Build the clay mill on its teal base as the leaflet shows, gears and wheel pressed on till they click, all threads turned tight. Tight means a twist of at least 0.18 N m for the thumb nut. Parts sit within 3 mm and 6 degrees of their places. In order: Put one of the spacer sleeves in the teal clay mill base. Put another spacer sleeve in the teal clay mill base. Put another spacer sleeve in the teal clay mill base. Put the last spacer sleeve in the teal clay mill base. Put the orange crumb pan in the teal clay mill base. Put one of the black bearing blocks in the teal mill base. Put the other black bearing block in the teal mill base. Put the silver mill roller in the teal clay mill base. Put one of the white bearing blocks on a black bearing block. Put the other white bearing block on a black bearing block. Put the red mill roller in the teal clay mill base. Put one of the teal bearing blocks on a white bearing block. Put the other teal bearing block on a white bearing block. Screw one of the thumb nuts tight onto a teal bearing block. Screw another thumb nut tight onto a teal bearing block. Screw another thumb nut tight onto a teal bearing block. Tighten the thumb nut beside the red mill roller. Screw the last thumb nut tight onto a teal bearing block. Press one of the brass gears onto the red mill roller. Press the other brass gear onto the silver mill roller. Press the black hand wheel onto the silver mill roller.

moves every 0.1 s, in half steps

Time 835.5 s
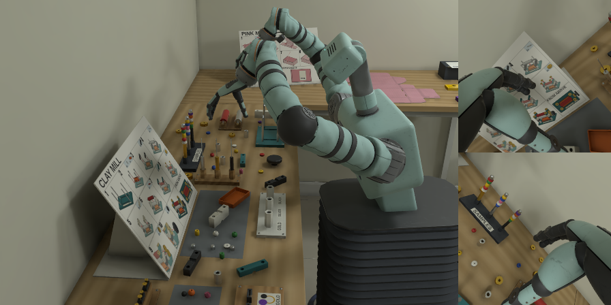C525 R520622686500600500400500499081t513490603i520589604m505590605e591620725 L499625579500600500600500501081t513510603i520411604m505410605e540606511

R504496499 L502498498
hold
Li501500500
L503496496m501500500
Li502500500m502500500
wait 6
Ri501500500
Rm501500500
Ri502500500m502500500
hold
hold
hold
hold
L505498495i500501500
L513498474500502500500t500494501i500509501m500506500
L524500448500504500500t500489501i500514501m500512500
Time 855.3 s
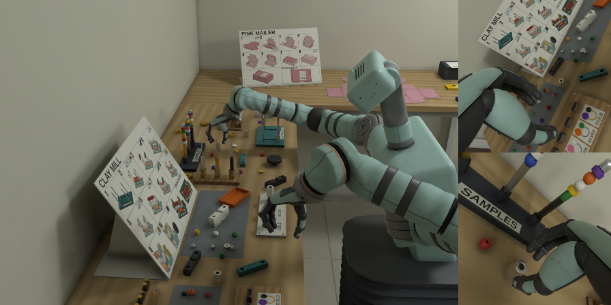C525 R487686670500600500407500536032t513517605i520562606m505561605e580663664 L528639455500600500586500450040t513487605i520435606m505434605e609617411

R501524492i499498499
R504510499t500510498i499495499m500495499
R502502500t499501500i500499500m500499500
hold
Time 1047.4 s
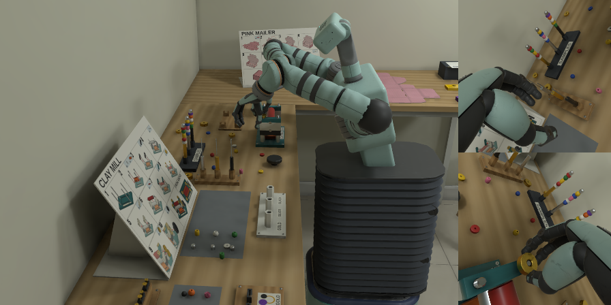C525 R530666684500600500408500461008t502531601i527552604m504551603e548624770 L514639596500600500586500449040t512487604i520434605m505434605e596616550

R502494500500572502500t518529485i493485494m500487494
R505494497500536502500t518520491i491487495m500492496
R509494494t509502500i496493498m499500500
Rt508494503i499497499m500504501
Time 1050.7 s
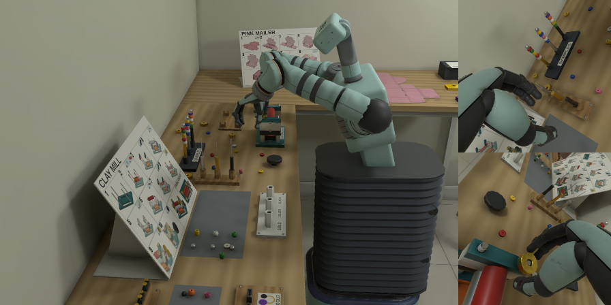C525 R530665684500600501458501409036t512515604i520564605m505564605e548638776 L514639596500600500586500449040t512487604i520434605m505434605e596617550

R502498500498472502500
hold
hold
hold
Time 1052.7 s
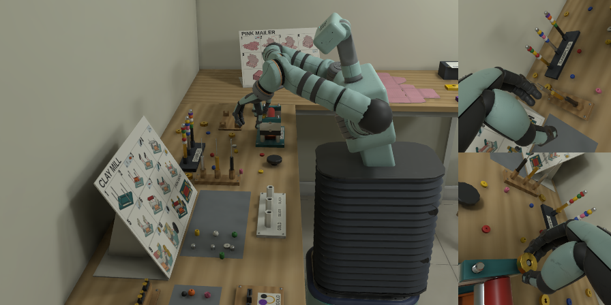C525 R530666684500600501419500441015t506527603i521555605m507554604e549629774 L515639596500600500586500449040t512487604i520434605m505434605e596617550

R502496502500592500500t514540473i496477490m497479489
R504496501500582502500t515535479i496481492m498486493
R511494496500546500500t511519491i497482494m499490497
R513494494500514500500t508508498i497488496m499491497
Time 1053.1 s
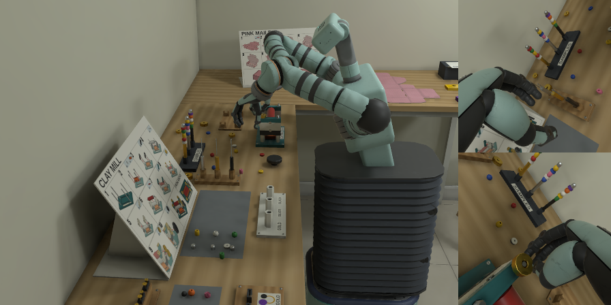C525 R528666685499600500401499484000t506545596i521551604m505549603e549614763 L514639596500600500586500449040t512487604i520434605m505434605e596616550

Rt508501502i498491498m500493499
Rt508496503i498494499m500496499
R506496501500500500500t508494504i498495499m501497499
Rt508496503i498493498m500494498
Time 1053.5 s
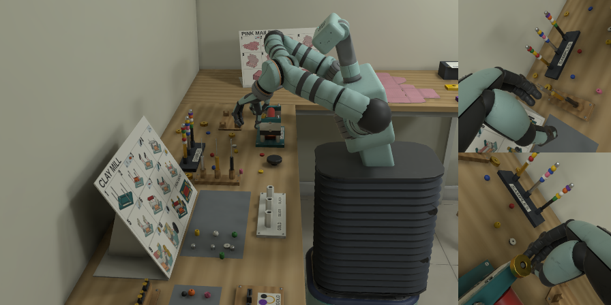C525 R528665685498600500401498485000t507543598i520550605m505550605e549613763 L514639596500600500586500449040t512487604i520434605m505434605e596616550

hold
hold
Rm500495498
Rt506491504i500499500m500500499
Rt506480505i501508500m500508500
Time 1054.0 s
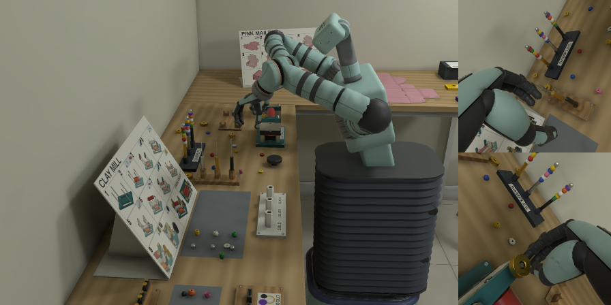C525 R528665685498600500401498485000t507543599i520550605m505551605e549613763 L514639596500600500586500449040t512487604i520434605m505434605e596616550

Rt506473506i500513500m500513500
Rt506470506i500512500m500512500
Rt508466506
R515500497t510463505
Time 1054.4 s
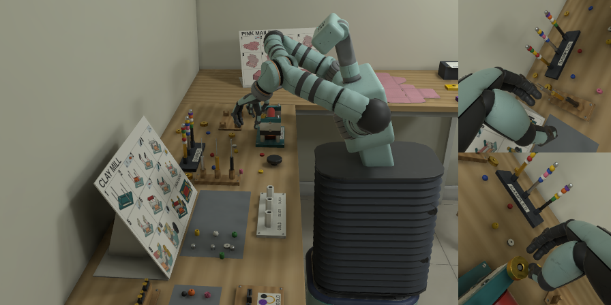C525 R527665685498600500401498485013t507537598i520563605m505563605e549613763 L514639596500600500586500449040t512487604i520434605m505434605e596616550

Rt511459504
Rt513456504
Rt512454502
R511504494500494498500t513472498
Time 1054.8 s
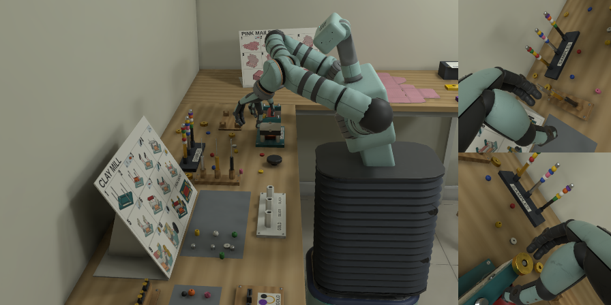C525 R530665684498600500401499484056t518495603i520563605m505564605e549613763 L515639596500600500586500449040t512487604i520434605m505434605e596616550

R505500497501460496500t499508501
R504500501500426498500t494520502
R503498505500410500500t494520502
R504496503500408500500
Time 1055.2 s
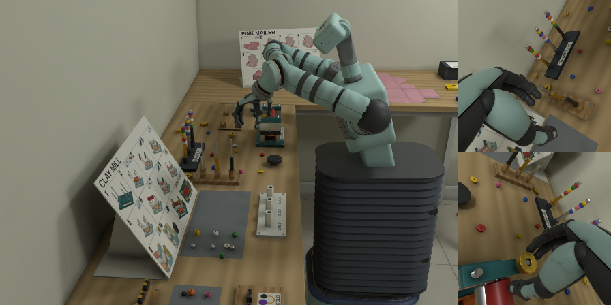C525 R530665684500600501424501435040t514511605i520563605m505564605e549626772 L514639596500600500586500449040t512487604i520434605m505434605e595617550

R504496501500408500500t498505500
R502496500500414500500e497572516
R502498500498446500500
R502498500498480500500t500501500
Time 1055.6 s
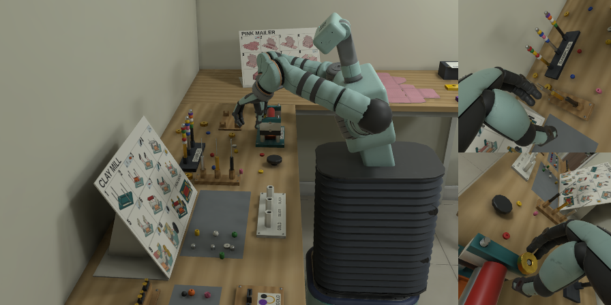C525 R530665684500600500464500407037t513514605i520563605m505564605e548639776 L514639596500600500586500449040t512487604i520434605m505434605e596616550

hold
hold
hold
R502498502
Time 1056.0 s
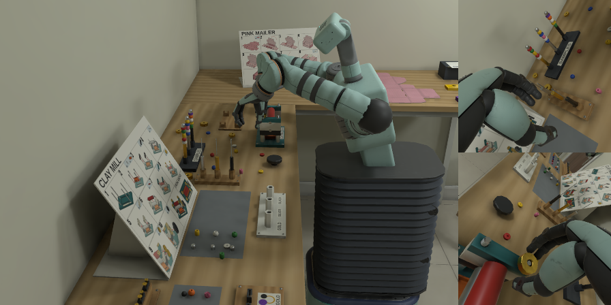C525 R530665684500600500465500406036t513515605i520563605m505564605e548639776 L515639596500600500586500449040t512487604i520434605m505434605e596616550

R489498506
R469498513
R465498502
R475498481
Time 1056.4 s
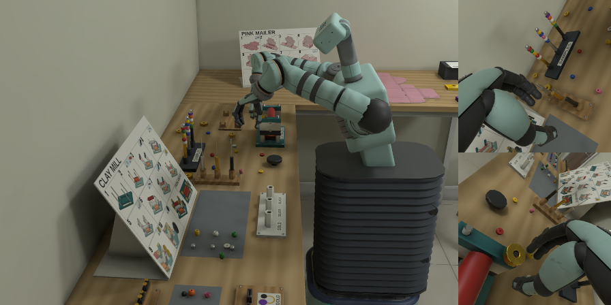C525 R524666684500600500464500407036t513515605i520563605m505564605e548641776 L514639596500600500586500449040t512487604i520434605m505434605e596616550

R491496474
R503496484
R507498495
hold
